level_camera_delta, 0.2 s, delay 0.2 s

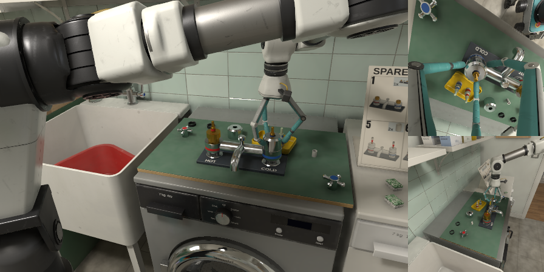R 170 436 744, 0 100 0, -93 0 37, 56, tips 0 -35 187, 31 17 186, -29 18 186. Base. Camera 1383, -3 48 88, 100 6 0

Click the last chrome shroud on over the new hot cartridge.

R495453510500499500505t500499500i501501500m497501500 B500500500
